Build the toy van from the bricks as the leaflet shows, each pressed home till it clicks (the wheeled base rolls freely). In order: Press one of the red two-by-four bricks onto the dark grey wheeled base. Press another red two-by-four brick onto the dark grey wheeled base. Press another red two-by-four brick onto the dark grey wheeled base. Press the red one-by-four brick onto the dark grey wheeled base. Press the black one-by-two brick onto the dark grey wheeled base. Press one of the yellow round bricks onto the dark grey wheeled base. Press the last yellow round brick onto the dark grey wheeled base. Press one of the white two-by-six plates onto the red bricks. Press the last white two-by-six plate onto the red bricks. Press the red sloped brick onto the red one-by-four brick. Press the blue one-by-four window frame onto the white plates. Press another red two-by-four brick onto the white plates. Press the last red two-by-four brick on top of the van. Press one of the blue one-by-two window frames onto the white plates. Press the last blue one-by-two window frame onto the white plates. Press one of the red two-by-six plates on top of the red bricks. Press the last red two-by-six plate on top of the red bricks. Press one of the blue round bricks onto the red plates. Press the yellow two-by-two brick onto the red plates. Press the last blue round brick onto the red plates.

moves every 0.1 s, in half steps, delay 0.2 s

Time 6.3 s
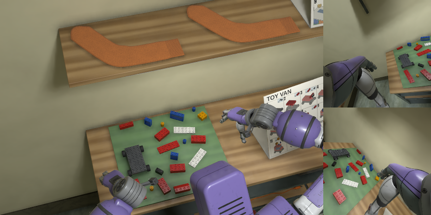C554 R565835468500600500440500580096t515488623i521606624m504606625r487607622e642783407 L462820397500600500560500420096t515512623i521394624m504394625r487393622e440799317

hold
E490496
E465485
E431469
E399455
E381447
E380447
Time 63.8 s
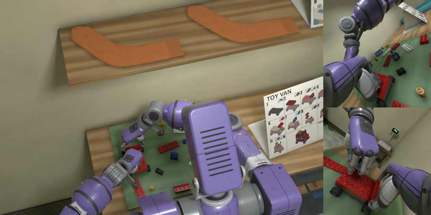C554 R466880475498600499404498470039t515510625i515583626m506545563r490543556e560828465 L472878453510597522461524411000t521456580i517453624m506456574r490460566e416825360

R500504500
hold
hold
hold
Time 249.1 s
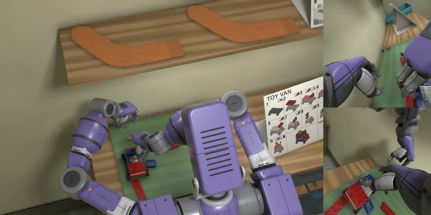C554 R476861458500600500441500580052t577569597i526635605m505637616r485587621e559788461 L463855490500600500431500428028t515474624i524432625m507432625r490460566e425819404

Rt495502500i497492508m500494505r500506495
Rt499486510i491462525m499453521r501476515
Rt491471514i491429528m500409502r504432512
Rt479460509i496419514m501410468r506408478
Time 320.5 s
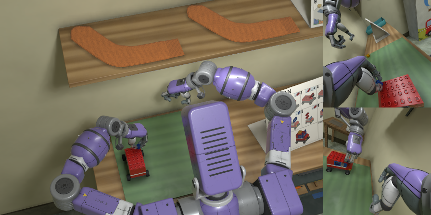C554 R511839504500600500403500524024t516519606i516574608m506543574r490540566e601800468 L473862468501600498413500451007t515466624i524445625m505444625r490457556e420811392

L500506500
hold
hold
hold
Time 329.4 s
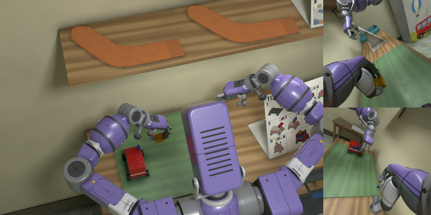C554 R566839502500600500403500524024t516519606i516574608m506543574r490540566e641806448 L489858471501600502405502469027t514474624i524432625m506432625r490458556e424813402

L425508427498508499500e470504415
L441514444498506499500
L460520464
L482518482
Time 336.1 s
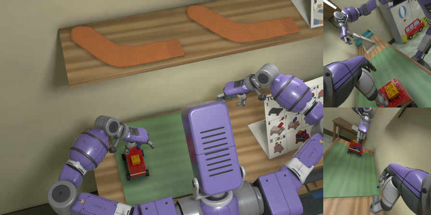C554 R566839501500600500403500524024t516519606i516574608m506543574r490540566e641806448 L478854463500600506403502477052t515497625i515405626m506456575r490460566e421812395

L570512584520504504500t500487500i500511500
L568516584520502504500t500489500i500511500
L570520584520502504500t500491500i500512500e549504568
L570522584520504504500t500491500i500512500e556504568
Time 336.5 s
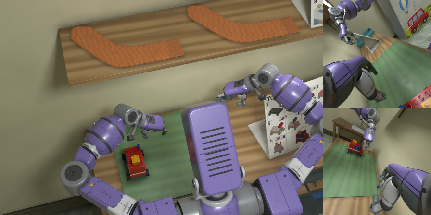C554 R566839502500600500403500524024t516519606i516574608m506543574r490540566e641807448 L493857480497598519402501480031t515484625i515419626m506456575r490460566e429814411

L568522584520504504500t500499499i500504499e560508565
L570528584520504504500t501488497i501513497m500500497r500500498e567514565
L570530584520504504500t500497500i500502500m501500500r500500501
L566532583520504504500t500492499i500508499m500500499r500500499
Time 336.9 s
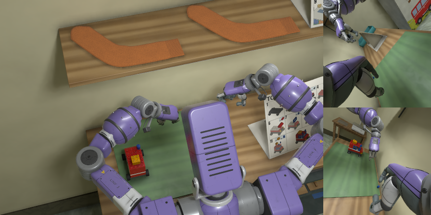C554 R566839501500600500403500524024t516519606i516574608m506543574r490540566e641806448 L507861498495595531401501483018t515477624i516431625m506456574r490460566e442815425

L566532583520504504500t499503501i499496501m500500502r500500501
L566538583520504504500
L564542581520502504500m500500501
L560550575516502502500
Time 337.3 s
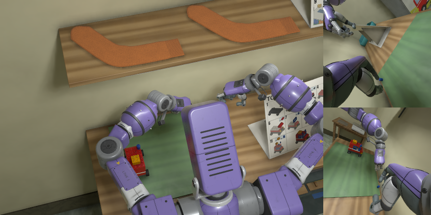C554 R566839501500600500403500524024t516519606i516574608m506543574r490540566e641806448 L522868518494589544401500487012t515472624i515434625m506456574r490460566e459821436

L555556570512502503500
L540558551508500502500
L521552529506500502500
L505532512
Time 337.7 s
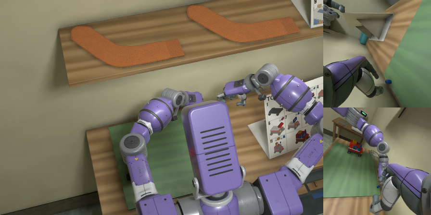C554 R566839502500600500403500524024t516519606i516574608m506543574r490540566e641806448 L533877531493586551401500488014t515474624i515433625m506456575r490460566e479828442

L501512504
hold
hold
L500514500
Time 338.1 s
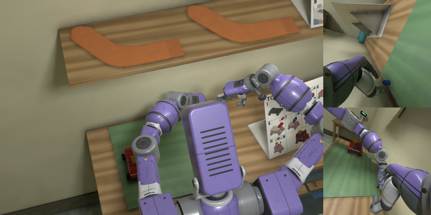C554 R566839501500600500403500524024t516519606i516574608m506543574r490540566e641806448 L534883533493585552401500488014t515474624i515433625m506456575r490460566e482831442

L498528499e506510500
L500534500501500498500e507514498
L500530500
L501522498
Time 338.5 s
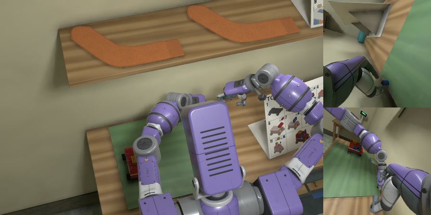C554 R566839502500600500403500524024t516519606i516574608m506543574r490540566e641806448 L534886533493585552401500488014t515474624i515433625m506456575r490460566e483833442

L500512500
hold
hold
L500500500
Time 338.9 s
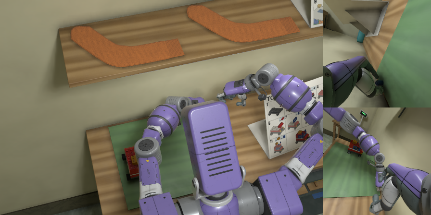C554 R566839502500600500403500524024t516519606i516574608m506543574r490540566e641806448 L534890533494585553401500488014t515474624i515433625m506456575r490460566e484835442

Lt500495500i500504500
hold
Lt500495500i500504500
Lt500496500i500504500
Lt500496500i500504500
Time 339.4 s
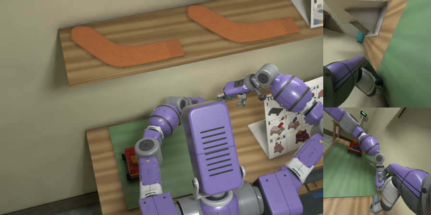C554 R566839502500600500403500524024t516519606i516574608m506543574r490540566e641806448 L534890533494585553401500488008t515470624i515436625m506457574r490460566e484835442

Lt500496500i500504500
Lt500500499i500501500
Lt501496498i501505498m500500499r500500499
Lt501493498i501507498m500500497r500500497
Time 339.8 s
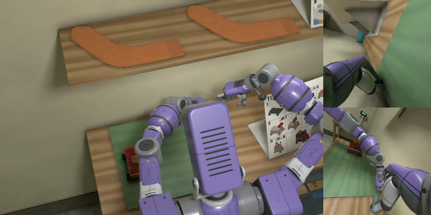C554 R566839501500600500403500524024t516519606i516574608m506543574r490540566e641806448 L534890533494585553401500488004t515467625i515439626m506457574r490460566e484835441

hold
Lm500500497r500500497
Lm500500497r500500497
Lm500500497
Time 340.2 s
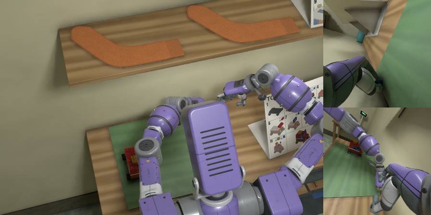C554 R566839502500600500403500524024t516519606i516574608m506543574r490540566e641806448 L534890533494585553401500488003t515466624i516440625m506456572r490460563e484835441

Lm500500497r500500497
hold
L498492493500496500500m500500497r500499498
L496480478500488500500
L492474456500480500500
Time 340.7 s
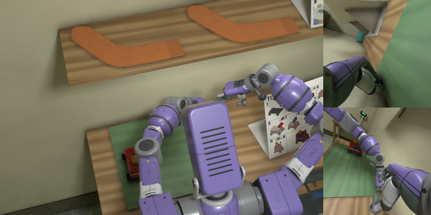C554 R567839502500600500403500524024t516519606i516574608m506543574r490540566e641806448 L534890533493585553401500487003t515466624i516440625m507456567r490459559e483834441

L490480435500474500500t500494498m500499498r500499499e415460486
L490488420498470499500e419486477
L489492414498466499500e430516470
L488492409499464498500
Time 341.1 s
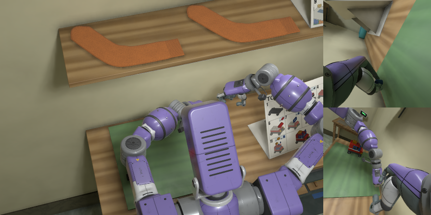C554 R566839501500600500403500524024t516519606i516574608m506543574r490540566e641806448 L532886521484585551404500471004t515466624i516440625m507455565r490458558e467828439

L487492409501462498500
L487496409500462500500
L486502411500464500500
L486506417500470500500
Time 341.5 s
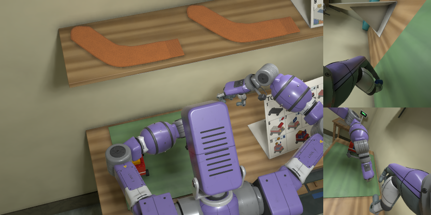C554 R566839501500600500403500524024t516519606i516574608m506543574r490540566e641806448 L528884500471585545417501444004t515466624i516440625m507455565r490458558e456835432

L488514432500478500500
L493518450500486500500e491518487
L497514474
L500506492
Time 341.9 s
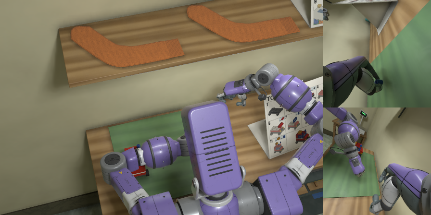C554 R566839501500600500403500524024t516519606i516574608m506543574r490540566e641806448 L526887488466585541425502434004t515466624i516440625m507455565r490458558e453840428

L500502500498500501500
hold
hold
L500508500501498498500
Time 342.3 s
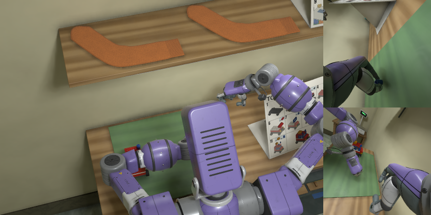C554 R566839502500600500403500524024t516519606i516574608m506543574r490540566e641806448 L526887487465585540426501433004t515466624i516440625m507455565r490458558e453840428

L499516498499498496500
L499518498
L500514500
hold
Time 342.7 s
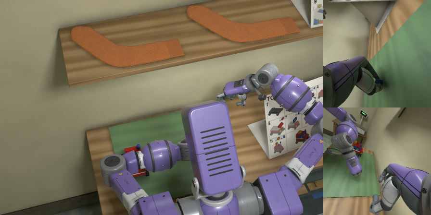C554 R566839502500600500403500524024t516519606i516574608m506543574r490540566e641806448 L526890486466586539426502432004t515466624i516440625m507455565r490458558e453842427

hold
L500502500
hold
Lt501496499i501504499
Lt500499500i500501500
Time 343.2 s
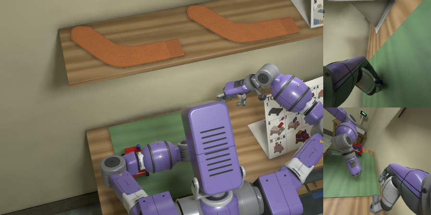C554 R566839501500600500403500524024t516519606i516574608m506543574r490540566e641806448 L526890486466586539426502433004t515466624i516440625m507455565r490458558e453842427

Lt500501500i500499500
Lt500501500i500499500
Lt500502500i500498500
Lt500502500i499497500
Lt500505500i499495500m500500502r500500501
Lm500502504r500501504
Lt501503500i500497500m500501503r500501505
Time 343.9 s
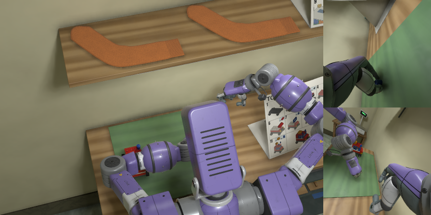C554 R566839502500600500403500524024t516519606i516574608m506543574r490540566e641806448 L526891486466586539426502433008t514469624i515437626m507455565r490458558e453842427

Lm500502504r500501505
L500496500m500502504r500501504
L500480500t500501500m500501504r500501503
L500466500
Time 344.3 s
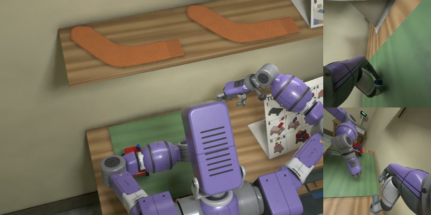C554 R566839502500600500403500524024t516519606i516574608m506543574r490540566e641806448 L526891486466586539426502433013t515473624i515433626m507457569r490459563e453842427

L500472500r500500501
Lm499499502
hold
hold
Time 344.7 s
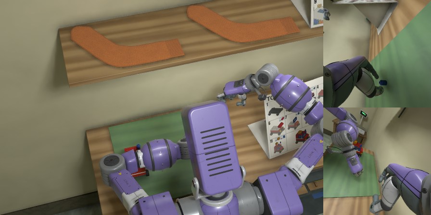C554 R566839501500600500403500524024t516519606i516574608m506543574r490540566e641806448 L526886486466586539426502433013t515474624i515433626m507458573r490460566e452840428

Lt500501500i500498500m500499501
Lt500509502i500489502m500500511
Lt500523502i503476502m499486535
Lt500532500i506469499m498463547
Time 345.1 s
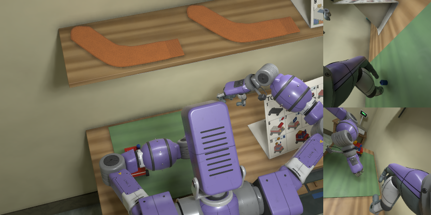C554 R566839502500600500403500524024t516519606i516574608m506543574r490540566e641806448 L526886486466586539426502433018t515476625i515429626m506457576r490460566e452840428

Lt500529497i505476497m500442537
Li506486497m501456517
Lm502473502
Lm501488499
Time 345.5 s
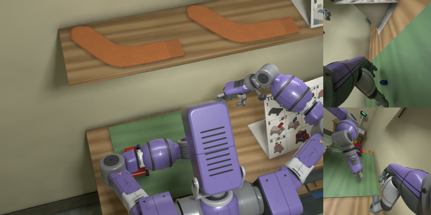C554 R566839502500600500403500524024t516519606i516574608m506543574r490540566e641806448 L526886486466586539426502433093t515510624i521397625m505405626r490460566e452840428

hold
Li500499500
hold
Lt500497501m500501500
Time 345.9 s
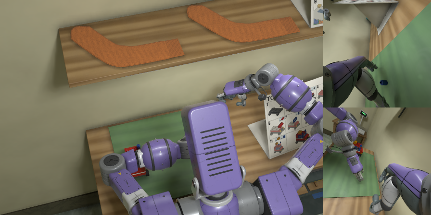C554 R566839502500600500403500524024t516519606i516574608m506543574r490540566e641806448 L526886486466586539426502433096t515512623i524394624m506394625r490460566e452840428

L499498502493500494500t500490501i500506501m500507500
L497494503482500484500t500484501i500511501m500512500
L495492505473500478500i500514500m500513500e483480495
L495492505472500475500t500489500i500512500m500513500e483480495
L496492505472500475500t500488500i500512500m500512500
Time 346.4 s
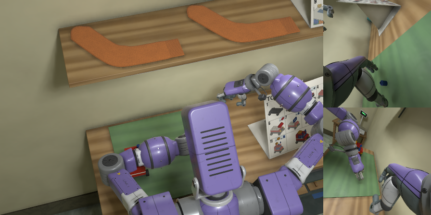C554 R566839502500600500403500524024t516519606i516574608m506543574r490540566e641806448 L525885487474592530426501432077t515497624i524406625m506405625r490460566e450838427

L496492505470500475500t500485500i500513500m500512500
L496490507472502475500t500487500i500512500m500512500
L498490508472502475500t500490500i500512500m500512500
L498494506478500481500t500492500i500511500m500512500
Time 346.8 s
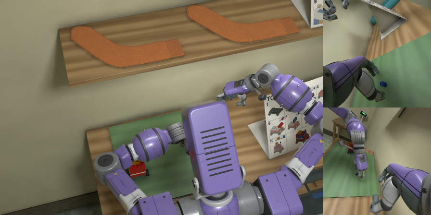C554 R566839502500600500403500524024t516519606i516574608m506543574r490540566e641806448 L525884487491599510426500433046t515482624i524422625m506420625r490460566e448836426

L499498502488500490500t500499500i500501500m500501500
L500500500t501494498i500503499m500502499r500500498
Lt500498500i500503500m500503500r500500501
Lt500498500i500503500m500503500r500499500
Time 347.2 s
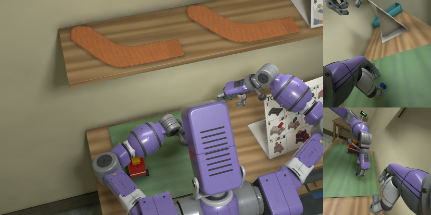C554 R566839502500600500403500524024t516519606i516574608m506543574r490540566e641806448 L526883487500600500426500433032t515476624i524429625m506428625r490460565e448836426

Lt500503501i500499501m500499501r500500501
Lt500501500i500499500m501500500
L500512500t500496499i500502499m500502499r500500499
L501532498t500498500i500502500m500501500r500501500
L501536498t500494499i500503499m500502499r500500499
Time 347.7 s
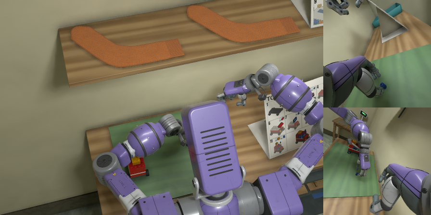C554 R566839501500600500403500524024t516519606i516574608m506543574r490540566e641806448 L525884487500600500426500433028t515474624i524432625m507431625r490460566e448836426

L500524500t500497501i500503501m500504501r500500501
L500512500i500504500
L500504500t500498501m500504501
Lt500495500i500505500m500505500
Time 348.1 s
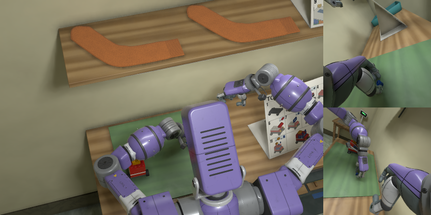C554 R566839502500600500403500524024t516519606i516574608m506543574r490540566e641806448 L525889487500600500426500433020t515470624i524435625m506435625r490460566e449839426

Lt500495500i500504500m500506500
Lt500495500i500505500m500506500
Lt500495500i500505500m500506500
Lt500500499i500505500m500501499
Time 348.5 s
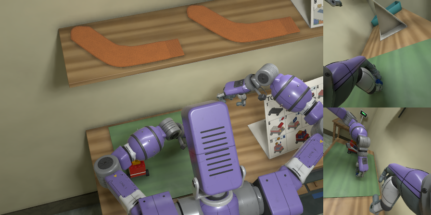C554 R566839502500600500403500524024t516519606i516574608m506543574r490540566e641806448 L526889487500600500426500433011t515466625i524440625m506440626r490460566e449839426

Lt500494498i499501499m500503498r500500499
Lt501489496i499502498m500505497r500500497
L498486499t501486496i499503498
L496462499500502500500t501490497r500500497
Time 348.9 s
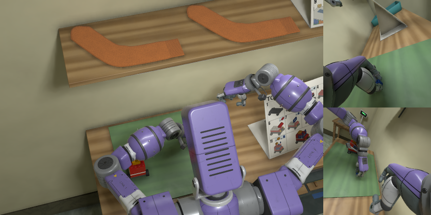C554 R566839502500600500403500524024t516519606i516574608m506543574r490540566e641806448 L525889487500600500426500433009t515465625i524441625m507441625r490460565e449839426

L485434496500506500500m499505498r500500497e480462498
L468418489498508499500r500500497e467450491
L449414483498508499500r500500497
L434420477498508499500t500490497m500506498r500499497
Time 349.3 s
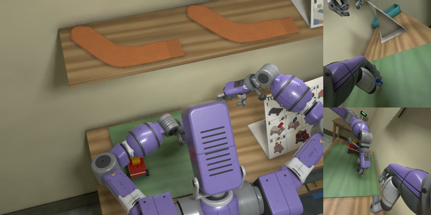C554 R567839502500600500403500524024t516519606i516574608m506543574r490540566e641806448 L522878486500600500424500435008t516464624i524441625m506441626r490460561e445832425

L422428474500508500500t500489496i499505498
L417440470500508500500t500488496i499506498m500507497r500499497
L409448470498508499500
L407458467498510499500t501488496r500499498
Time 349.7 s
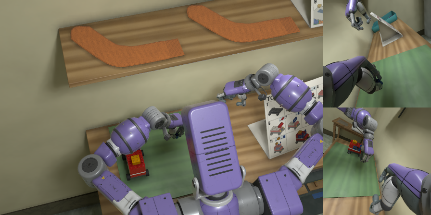C554 R566839502500600500403500524024t516519606i516574608m506543574r490540566e641806448 L507862481500600500420500440008t515464624i524441625m506441626r490459558e434825416

L401464468498510501500e454476437
L402470466498508501500
L401478468498508499500
L398486465498508499500
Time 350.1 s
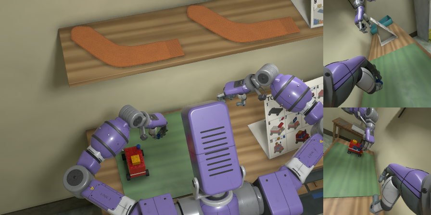C554 R566839501500600500403500524024t516519606i516574608m506543574r490540566e641806448 L488855474500600499417500445007t515464624i524441625m506442626r490458556e425821404

L400502465498508501500
L405514467499506502500
L426528475500504500500
L452538484
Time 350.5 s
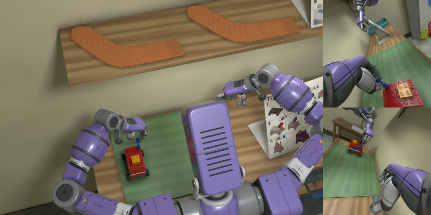C554 R566839502500600500403500524024t516519606i516574608m506543574r490540566e641806448 L467854467500600499414500450007t515464624i524441625m506442626r490458556e419822391

L477532493498502501500
L492518498
hold
hold
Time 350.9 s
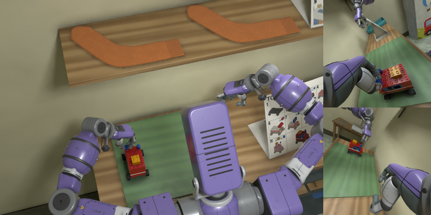C554 R566839502500600500403500524024t516519606i516574608m506543574r490540566e641806448 L461860465500600498413499451007t515464624i524441625m506442626r490458556e418823387

hold
hold
L498506499501500498500
L498512499501500496500
L498512499501500496500
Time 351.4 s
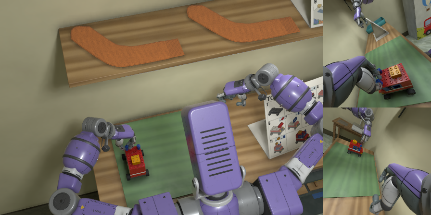C554 R566839502500600500403500524024t516519606i516574608m506543574r490540566e641806448 L461860465500600498413499451007t515464624i524441625m506442626r490458556e418824387

L500508500
L500504500
hold
hold
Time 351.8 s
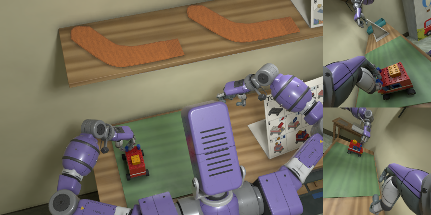C554 R566839502500600500403500524024t516519606i516574608m506543574r490540566e641806448 L461862465502600499413501451007t515464624i524441625m506442626r490458556e418824386

hold
L500502500
L499504502
L499506502
L500510500e499496498
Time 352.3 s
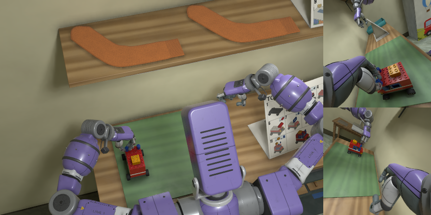C554 R566839501500600500403500524024t516519606i516574608m506543574r490540566e641806448 L461863465502600499413501451007t515464624i524442625m506442625r490458556e418824386

L500512500
L500512500
hold
hold
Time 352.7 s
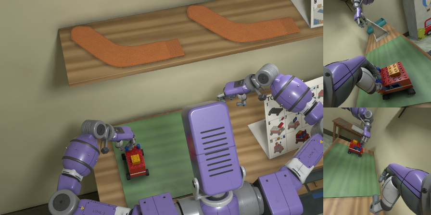C554 R567839501500600500403500524024t516519606i516574608m506543574r490540566e641806448 L461863465502600500413501451007t516464624i524442625m506442625r490458556e418824386

L501508498
L501506498
hold
hold
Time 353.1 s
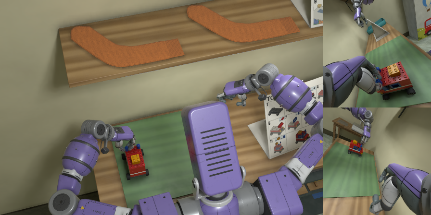C554 R567839501500600500403500524024t516519606i516574608m506543574r490540566e641806448 L461863465502600499413501451007t516464624i524442625m506442625r490458556e418824386

L499508502t500486495i498506498r500499500
L499510502t500485495
L499514502
L500518500
